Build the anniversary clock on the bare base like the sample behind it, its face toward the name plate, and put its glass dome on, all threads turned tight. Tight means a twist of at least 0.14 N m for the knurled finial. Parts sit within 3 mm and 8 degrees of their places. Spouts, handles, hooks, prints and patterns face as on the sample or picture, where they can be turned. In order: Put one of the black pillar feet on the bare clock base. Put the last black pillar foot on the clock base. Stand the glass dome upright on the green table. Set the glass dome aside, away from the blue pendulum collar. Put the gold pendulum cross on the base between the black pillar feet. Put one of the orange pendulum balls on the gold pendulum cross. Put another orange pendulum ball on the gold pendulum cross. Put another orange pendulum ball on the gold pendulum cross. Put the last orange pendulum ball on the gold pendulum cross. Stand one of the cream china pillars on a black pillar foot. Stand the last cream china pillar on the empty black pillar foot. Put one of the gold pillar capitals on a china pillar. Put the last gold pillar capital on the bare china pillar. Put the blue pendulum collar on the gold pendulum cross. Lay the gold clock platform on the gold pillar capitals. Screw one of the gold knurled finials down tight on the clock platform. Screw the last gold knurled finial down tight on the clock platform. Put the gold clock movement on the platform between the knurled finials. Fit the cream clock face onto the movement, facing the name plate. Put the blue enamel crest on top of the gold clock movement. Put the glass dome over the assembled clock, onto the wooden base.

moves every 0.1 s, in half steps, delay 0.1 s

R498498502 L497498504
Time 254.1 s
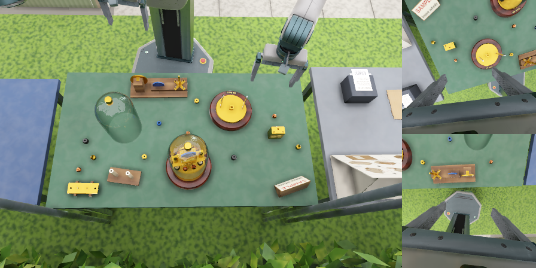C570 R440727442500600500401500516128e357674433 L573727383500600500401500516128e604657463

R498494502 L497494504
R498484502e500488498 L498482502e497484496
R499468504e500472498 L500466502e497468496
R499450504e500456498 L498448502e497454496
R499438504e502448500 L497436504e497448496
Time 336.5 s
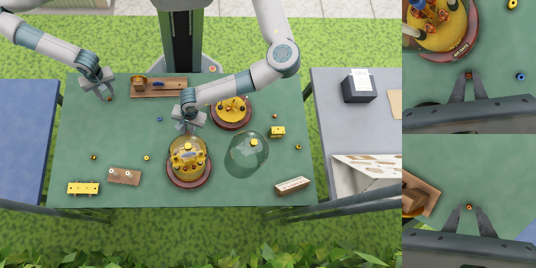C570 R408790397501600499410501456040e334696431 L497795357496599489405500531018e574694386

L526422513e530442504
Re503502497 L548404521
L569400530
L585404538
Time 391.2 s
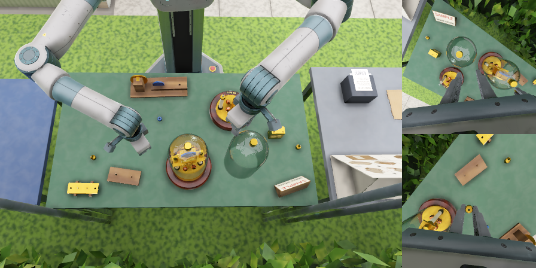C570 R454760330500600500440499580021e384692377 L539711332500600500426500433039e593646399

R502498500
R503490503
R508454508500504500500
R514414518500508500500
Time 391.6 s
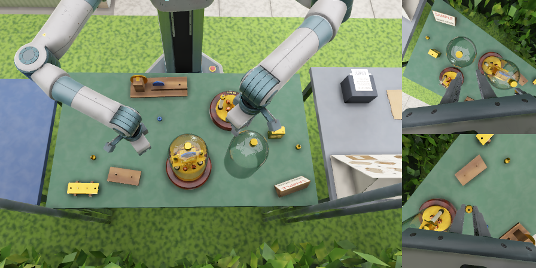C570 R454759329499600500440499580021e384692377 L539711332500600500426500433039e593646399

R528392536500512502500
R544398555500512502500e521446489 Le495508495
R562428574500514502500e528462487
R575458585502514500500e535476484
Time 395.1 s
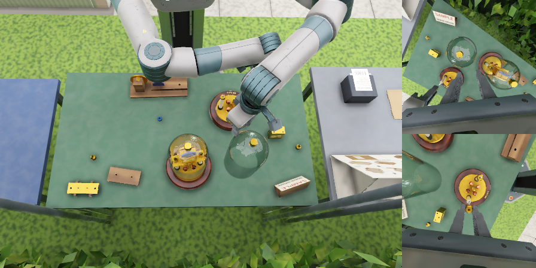C570 R557746384497600500479499598021e475682375 L540711332500600500426500433039e593646399

R498498501500502500500
R498498501
hold
R498504501
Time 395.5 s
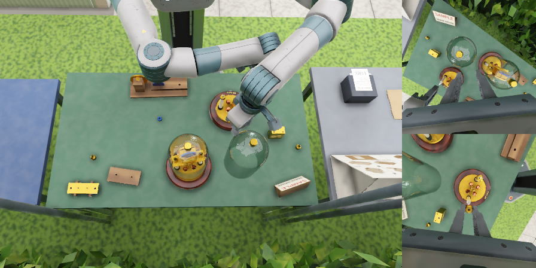C570 R556746384496600500480499598021e474682374 L540710332500600500426500433039e593646399

R498518501
R498534501
R500544502
R498544501
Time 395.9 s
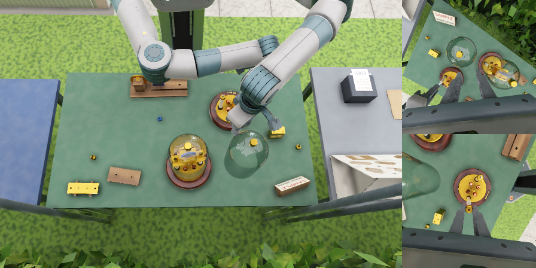C570 R556750384497600500480499598021e474684374 L540710332500600500426500433039e593646399

R497534503
R498522501
R500514502
R500516502
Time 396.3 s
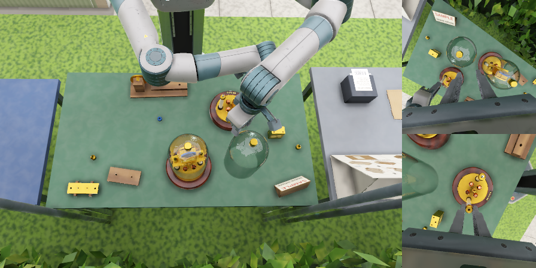C570 R556757384497600500480499598021e474688375 L540710332500600500426500433039e593646399

R499520504
R497526503499500498500
R497528503500498494500
R496526501502498492500
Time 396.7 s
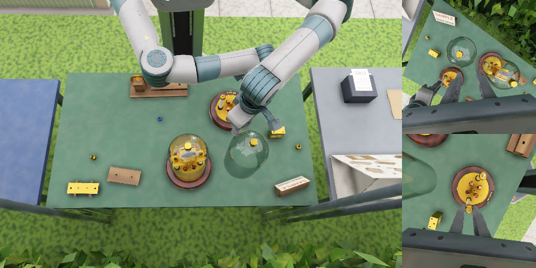C570 R557760384497600500480500598021e475690375 L540710332500600500426500433039e593646399

R496518501
R496510501
R498504501
hold
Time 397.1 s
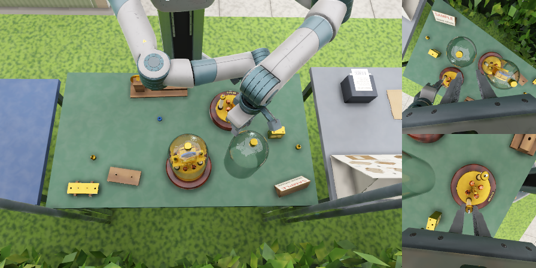C570 R556764384500600501479499598021e472693374 L539710332500600500426500433039e593646399

hold
hold
R498500501500500500510
R498500501500500500509
hold
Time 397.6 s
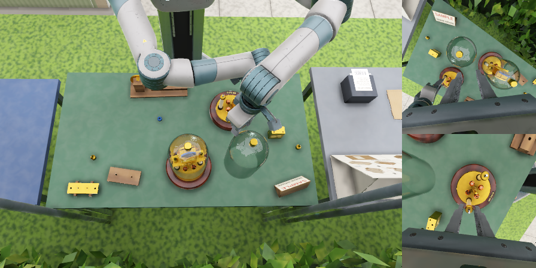C570 R556764384500600501479499598031e472693374 L540710332500600500426500433039e593646399

R497486503
R497468503
R491436502
R484408500500502500500
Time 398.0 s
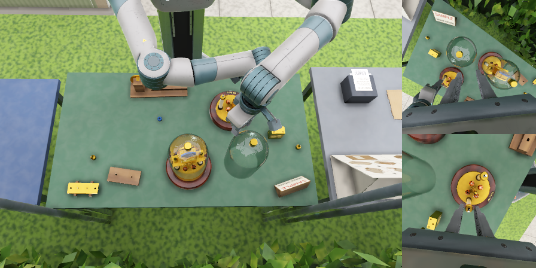C570 R556761384500600501479499598030e472692374 L540710332500600500426500433039e593646399

R455400499
R422412497500504500532
R390442494
R373472494500504500500
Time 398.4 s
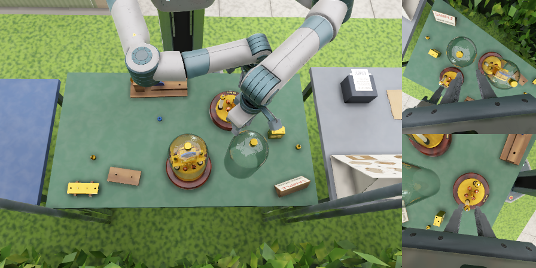C570 R548745384500600500481500598049e466683371 L540710332500600500426500433039e593646399

R366500492 L496498501
R364516492502504500500 Le493496496
R365524488502504500500
R366526484501504502500
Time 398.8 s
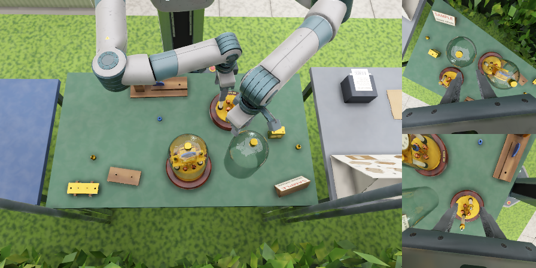C570 R522745381501600500483500599062e438683366 L539710332500600500426500433039e592645399

R367528478501504502500
R371528471501504502500
R374528461500506502500
R378528454 L499498504
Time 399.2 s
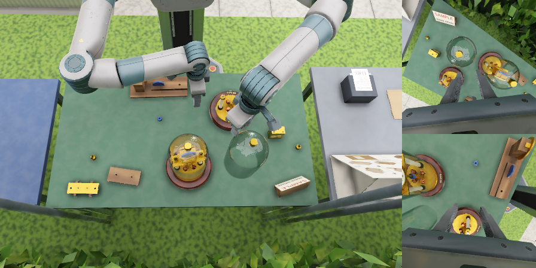C570 R502750377501600501485500599062e420685366 L539710332500600500426500433039e592645399

R380528446500506500500 L495504511
R384526439 L488512522
R387526434500506500500 L473528541
R392526429500504502500 L457544561
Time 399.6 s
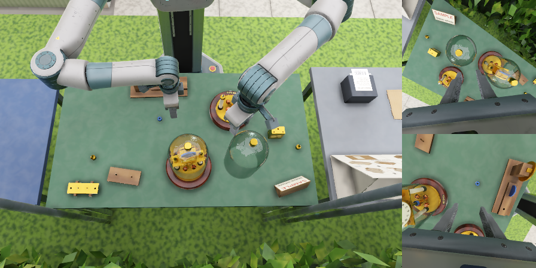C570 R480755367501600501488499599062e398689371 L538712334500600500426500433039e593645399

R396528424500506502500 L444558574
R397526420 L436566581
R397526420500506502500 L428570579e485516486
R397526420 L423570575
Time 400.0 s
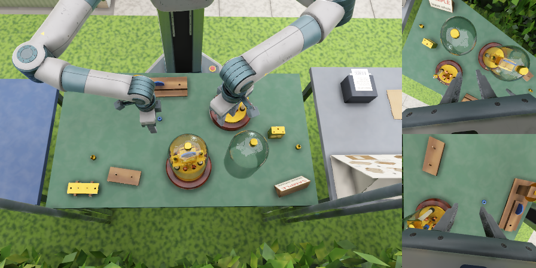C570 R462760353501600501491499600062e382692378 L528722346500600499426500433039e595648399

R397526418498506501500 L417570567
R397526418 L414570562
R399526418498506500500 L409572555
R399526420 L409572549
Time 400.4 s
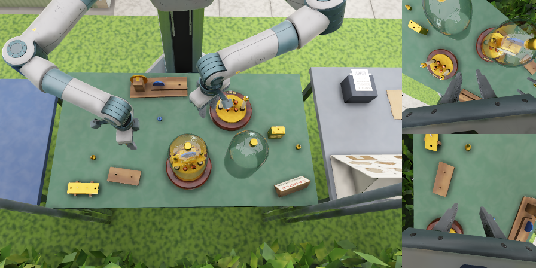C570 R443765338500600501494499600062e373693384 L513735357500600500426500433039e589650395

R399526420500504502500 L406572544e420532465
R399526418498504501500 L403572539
R401526419498504501500e500506502 L402570537
R399526420498504501500e507506496 L400570534
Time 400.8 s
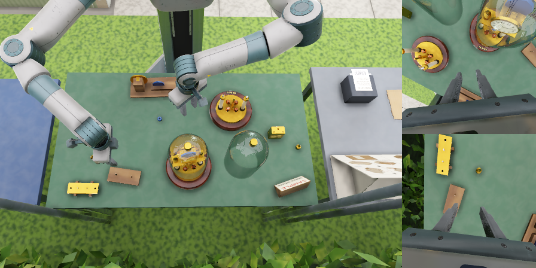C570 R425771323501600501497499600062e369695387 L496748365500600500426500433039e576655389

R401526421498504501500e518508488 L403574533
R401528421498504501500 L408578530
R403534421498504501500 L414584529
R406540424 L421592527
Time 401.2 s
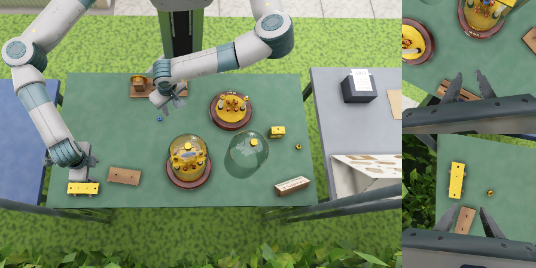C570 R407776309501600501499499600062e370696386 L478762370500600500426501433039e559664385

R423544437498502501500 L434600524
R444546453 L447606520e433578495
R468538471 L465598514e447566499
R487526486 L479580509e465558499
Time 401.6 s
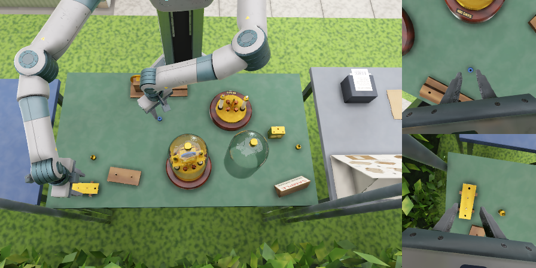C570 R393784298501600501500499600062e378700381 L467780373501600501426501433039e545676383

L493554504
R501504502 L499532504
L501514502
hold
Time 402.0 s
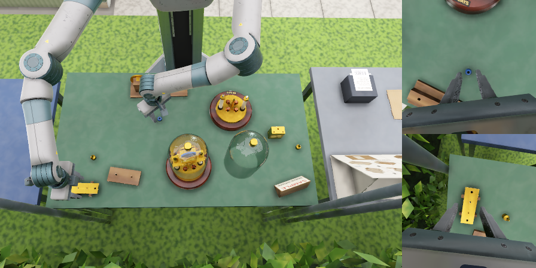C570 R392787297500600501500499600062e381702380 L465791374500600500426500433039e540685383

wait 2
L501498502
hold
R505494503 L503498503
R507494504 L505498503
R507494506
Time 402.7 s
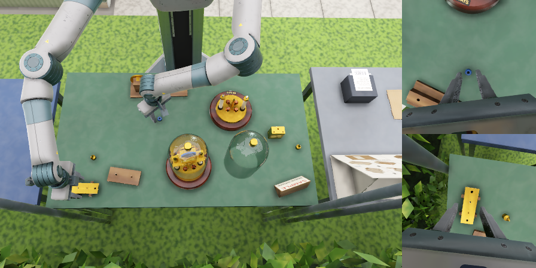C570 R392787297500600500500500600062e381702380 L465791374500600500426500433039e541685383

hold
hold
hold
L501506502
L501514502
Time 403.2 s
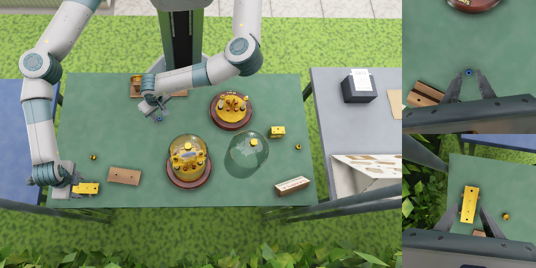C570 R393787297500600500500500600062e381702380 L465791374500600500426500433039e541685383

L501524502
L501526502
L501522502
L503514503
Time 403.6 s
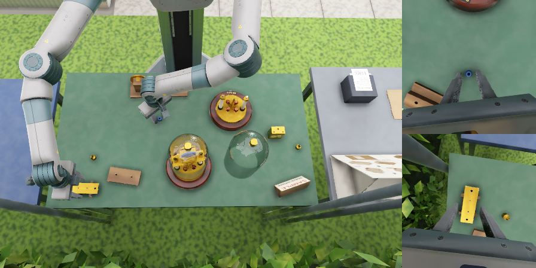C570 R393787297500600500500500600062e381702380 L465794374500600500426500433039e540688383

hold
hold
L501498502
L501498502500500500460
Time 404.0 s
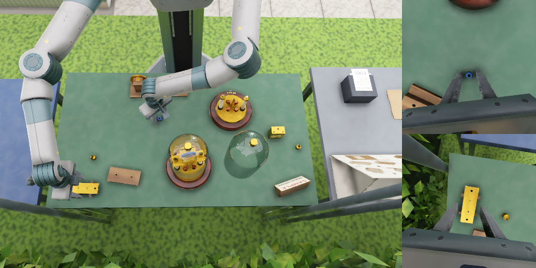C570 R393787297500600500500500600062e381702380 L465796374500600500426500433039e540689383

hold
hold
hold
L501496502
L501484502
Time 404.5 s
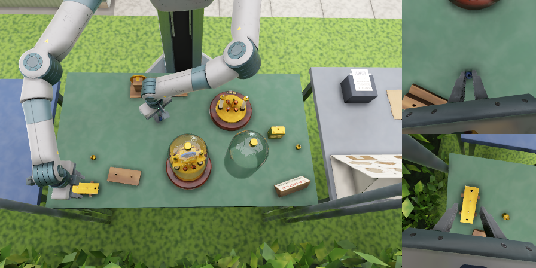C570 R393787297500600500500500600062e381702380 L465796374500600500426500433018e540689383

L504464501
Re512504493 L518434501e519452497
L536410497
L565402496
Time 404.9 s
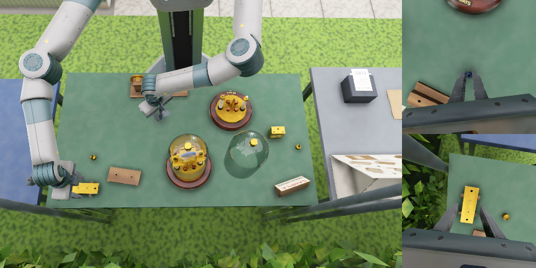C570 R393787297500600501500499600062e381702380 L467789374500600500426500433018e542685383

L591410492
L611424495
L617432501e608444515
L621436511
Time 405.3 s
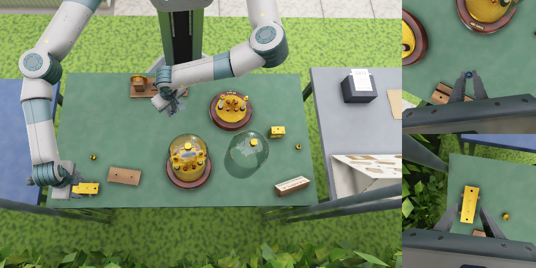C570 R393787297500600501500499600062e381702380 L482774373499600500426499433018e557673383

L622436517
L621438521
L620438525500500498500
L619440526e609452551
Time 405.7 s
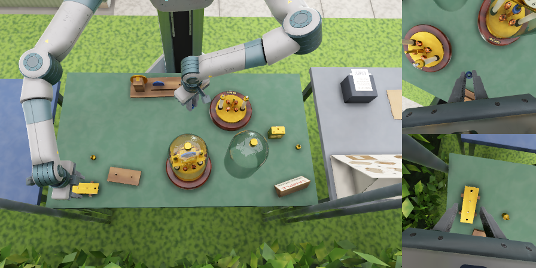C570 R393787297500600501500499600062e381702380 L504763375499600500426499433018e578663388

L616440530
L612444529
R501496502 L608450530
L608460530
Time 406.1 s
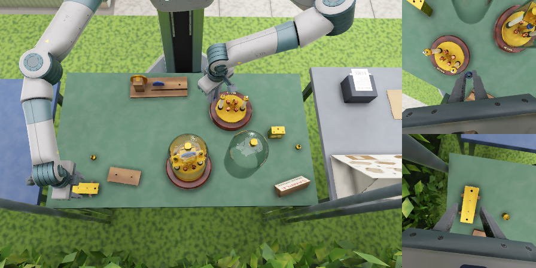C570 R393787297500600501500499600062e381702380 L524753380500600499426499433018e598655398

L606474529
L591502523e573508552
L568526517e549518533
L538534512
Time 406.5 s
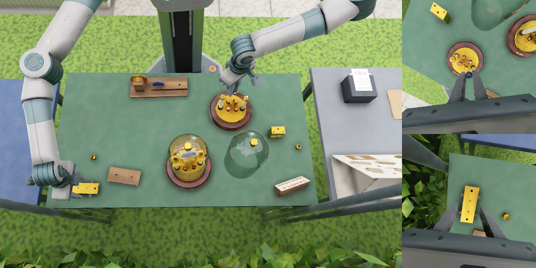C570 R393787297500600500500500600062e381702380 L541750384500600500426500433018e616653410

L517528506
hold
hold
hold
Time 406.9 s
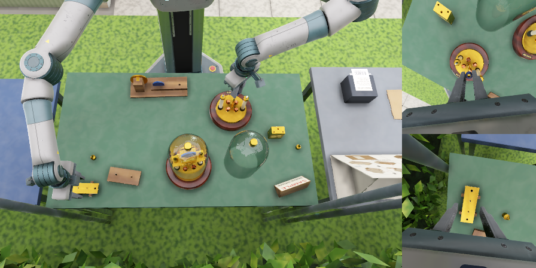C570 R393787297500600501500499600062e381702380 L545754385500600500426500433018e619656412

hold
R501508504 L500514502
R503520505500502500500 L500528500
R503532505 L500542502
R503536503 L502542500
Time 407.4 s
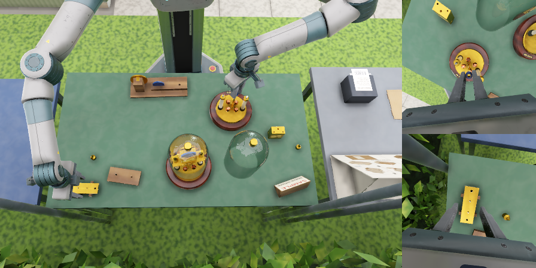C570 R393789297500600501501499600062e381703380 L544757385500600500426500433018e619657411

R501530502 L501534502
R501520504 L501524502
L501516502
R501500504 L501516504
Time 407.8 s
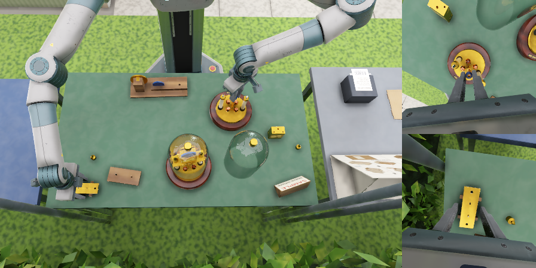C570 R393795297500600501501499600062e383706380 L544763385500600500426500433018e618662410

L501526502
R501498502500500500460 L500536502
R501496502500500500460 L501544502e493528488
R501496502500500500460 L501544502e491526487
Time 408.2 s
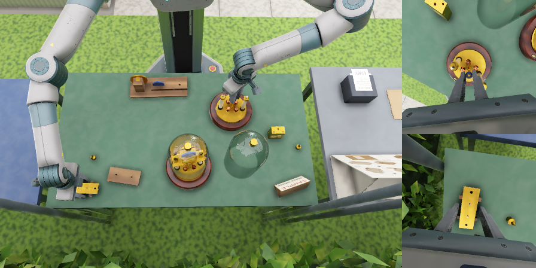C570 R393795297500600501501499600042e383707380 L544768385500600500426500433018e618665409

R501496502500500500490 L501534502
R501496502500500500490 L500520502
R501496502500500500490
hold
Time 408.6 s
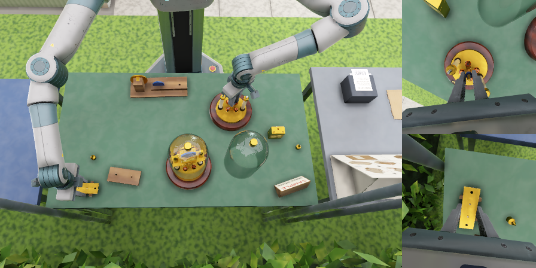C570 R393795297500600501501499600041e384707380 L544774385500600500426500433018e617668407

hold
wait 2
L501500502500500500510
hold
hold
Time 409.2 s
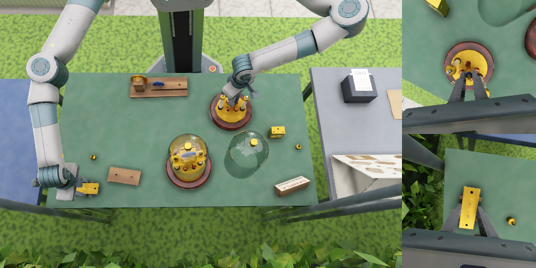C570 R393795297500600501501499600041e384707380 L544774385500600500426500433025e617669407

hold
R503488505 L501490502
R504474507 L501478502
R520456518 L501452502
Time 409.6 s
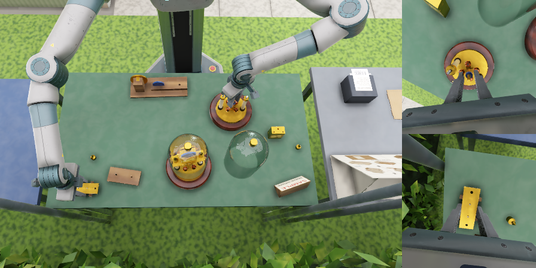C570 R393795297500600501501499600041e384707380 L545774385500600500426500433028e617669407

R544440536 L499424504
R574434556 L503402503
R591436571 L508396502500498500500e511438528
R601448580 L526412494500496500500e520448534
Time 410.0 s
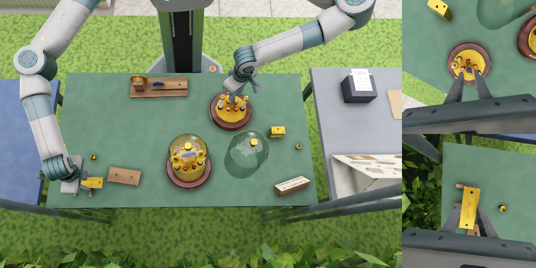C570 R401785303500600500501500600041e376702383 L545761385500600500426500433028e618662410

R607458581 L551438488500496500500e533468541
R609462582502502499500 L573474480500494500511e546496547
R611464582 L589506475500494500500e550518546
R611464582 L597530469500492500500e547530541
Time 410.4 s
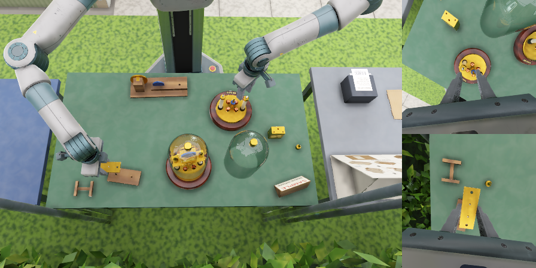C570 R419778317500600500502500600041e371698386 L553751382500600500428500431039e624655417

R611466582 L601540460500490500500
R609466582 L603546452500490500500
R609466582 L603548446500488500500
R609464582502502500500e540488473 L601550443499488498500
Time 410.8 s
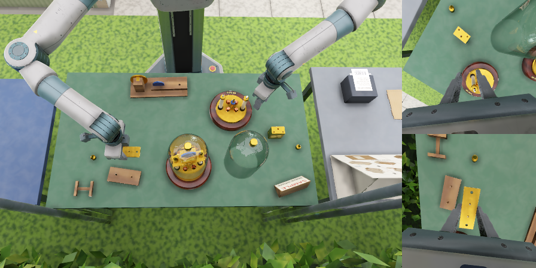C570 R438772331500600500502500600041e372696385 L571758374499600500432500427039e633661425

R609466582e547486469 L598550440499488498500
R609466582 L596550438499488498500
R607466581500502498500 L596548434498488500500e500534492
R608464579 L594548433498490500500
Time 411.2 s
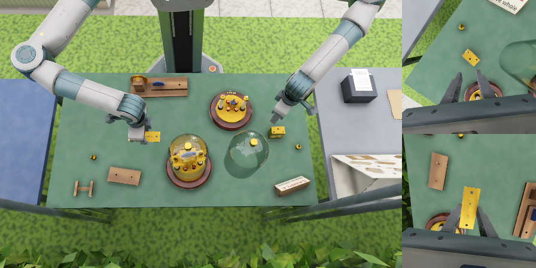C570 R458766345499600500503500600041e379694380 L589768364500600501438501422039e636668427

R608464579 L592548433498490500500
R610466578 L589550434498492500500
R611466574 L587550434498492500500
R612466570 L577550441499494498500
